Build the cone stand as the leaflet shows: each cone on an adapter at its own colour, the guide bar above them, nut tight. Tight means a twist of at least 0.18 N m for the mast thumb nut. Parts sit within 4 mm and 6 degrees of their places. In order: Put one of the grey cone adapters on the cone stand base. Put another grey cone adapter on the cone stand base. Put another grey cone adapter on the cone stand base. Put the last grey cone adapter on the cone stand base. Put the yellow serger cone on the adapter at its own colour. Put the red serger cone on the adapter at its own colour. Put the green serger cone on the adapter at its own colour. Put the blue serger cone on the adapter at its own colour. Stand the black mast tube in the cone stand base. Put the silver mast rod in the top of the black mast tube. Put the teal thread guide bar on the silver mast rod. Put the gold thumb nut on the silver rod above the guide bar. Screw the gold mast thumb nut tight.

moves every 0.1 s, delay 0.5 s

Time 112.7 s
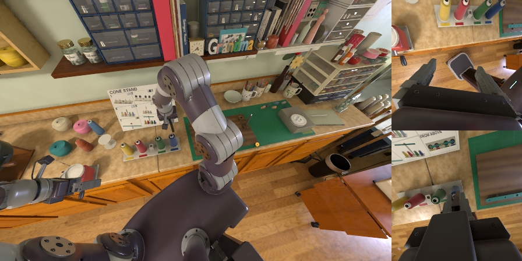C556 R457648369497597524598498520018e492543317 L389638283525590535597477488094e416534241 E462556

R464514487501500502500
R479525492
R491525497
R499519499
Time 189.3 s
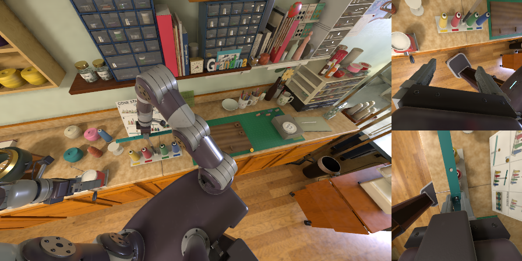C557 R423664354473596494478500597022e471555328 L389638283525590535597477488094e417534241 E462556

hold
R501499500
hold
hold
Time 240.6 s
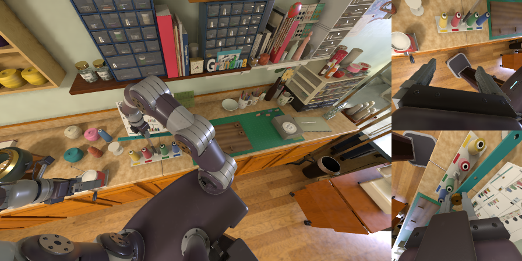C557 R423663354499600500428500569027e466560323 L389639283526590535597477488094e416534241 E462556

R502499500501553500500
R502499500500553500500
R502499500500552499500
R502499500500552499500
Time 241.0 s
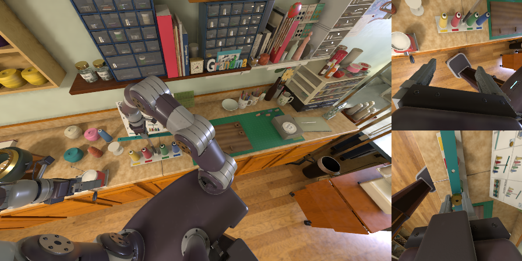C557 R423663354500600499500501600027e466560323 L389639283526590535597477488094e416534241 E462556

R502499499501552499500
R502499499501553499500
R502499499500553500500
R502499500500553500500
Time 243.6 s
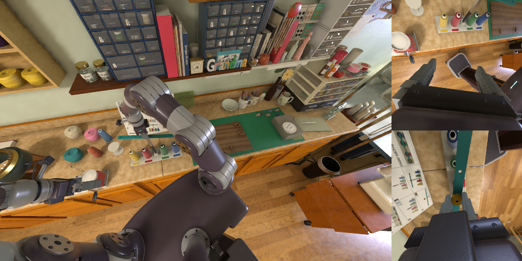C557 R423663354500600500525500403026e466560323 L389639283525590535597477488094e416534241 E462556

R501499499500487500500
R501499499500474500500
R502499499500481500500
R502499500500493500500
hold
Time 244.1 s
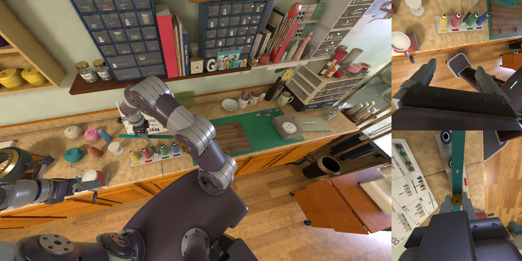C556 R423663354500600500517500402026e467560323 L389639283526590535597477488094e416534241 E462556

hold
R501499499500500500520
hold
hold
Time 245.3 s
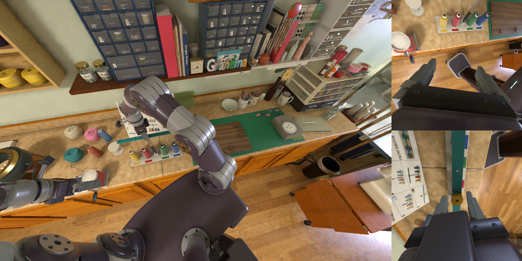C557 R423661354500600500542500409046e467559322 L389639283526590535597477488094e416534241 E462556

R535492476
R534493476
R527494481e515484489 Le500501500
R520496486
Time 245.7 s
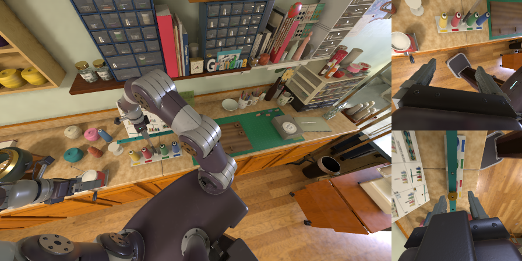C557 R428653351499600500542501409053e472553319 L389639282526590535597477488094e416534241 E462556

R511498493
R504499498499500499505
hold
hold
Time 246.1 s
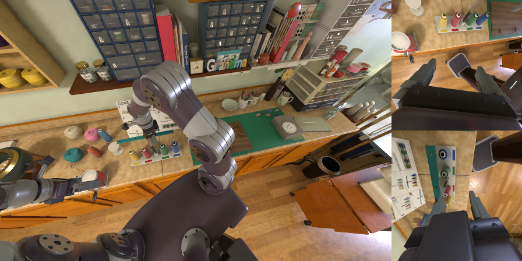C556 R441650341499600501542501409058e481544312 L389639283526590535597477488094e415534242 E462556

R502499499500500500497
hold
hold
hold
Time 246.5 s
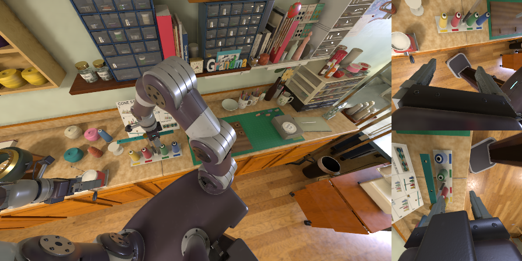C556 R445649338500600500543500410063e484541310 L389639283526590535597477488094e416534242 E462556

hold
hold
hold
hold
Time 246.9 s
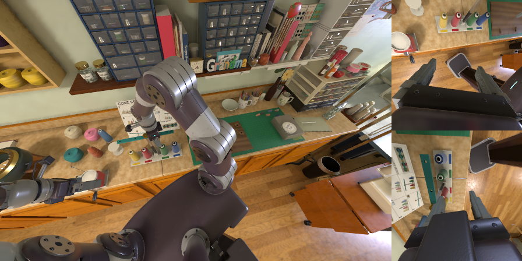C556 R445649338500600500543500410060e484541310 L389639283525590535597477488094e416534242 E462556

hold
hold
hold
hold
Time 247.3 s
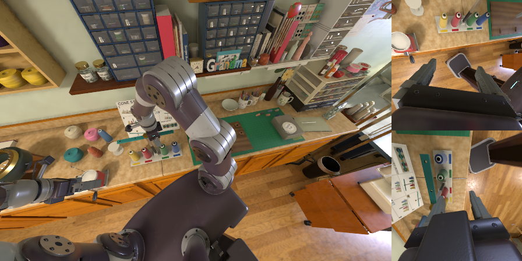C556 R445649338500600500543500410060e484541310 L389639283526590535597477488094e416534242 E462556

hold
hold
hold
hold
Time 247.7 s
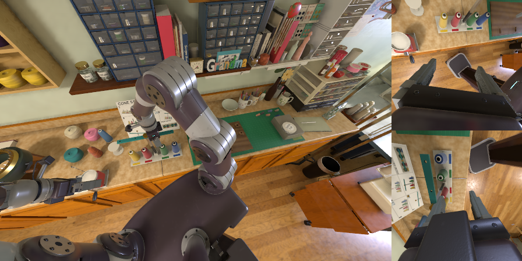C556 R445649338500600500543500410060e484541310 L389639283525590535597477488094e416534241 E462556

done
